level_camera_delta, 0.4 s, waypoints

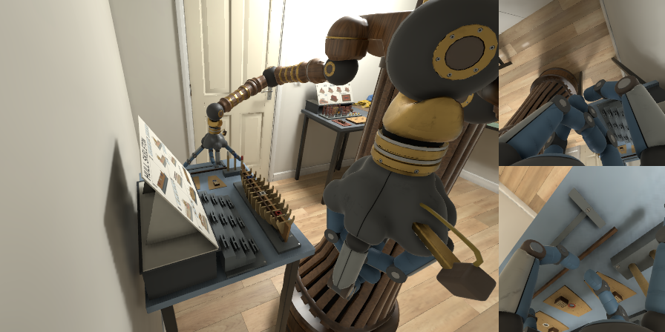R -163 609 1094, -5 100 -2, 39 0 -92, 17, tips 0 -18 163, 146 0 158, 0 18 163, -146 0 158. L 161 288 213, 1 100 0, -73 1 -68, 5, tips 0 17 168, -25 0 113, -1 -7 177, 15 0 151. Base. Camera 645, 2 49 87, 100 -4 0

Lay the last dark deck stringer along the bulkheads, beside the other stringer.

R500504500i500500500m500500500r500500500 L500500500500500500499t500500499i499500501m500499499r502500498 B500500500
